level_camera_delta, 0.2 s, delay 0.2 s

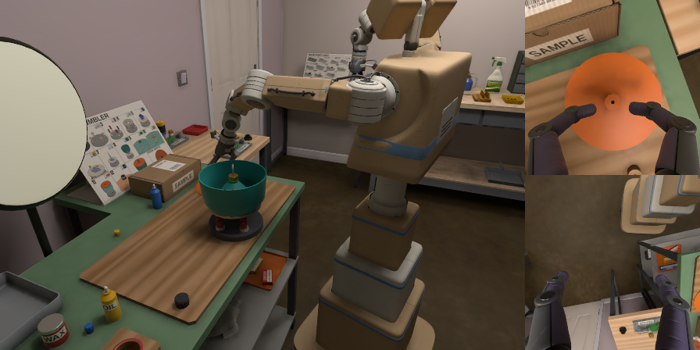R 404 339 1473, 0 100 0, -62 0 -78, 126, tips 0 -74 146, 0 74 147. L -174 567 1184, -26 94 22, 65 0 76, 42, tips 0 30 130, 0 -29 130. Base. Camera 1495, -1 45 90, 100 1 0

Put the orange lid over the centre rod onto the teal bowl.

R500500500 L500534500500500500501t500500500i500500500 B500500500
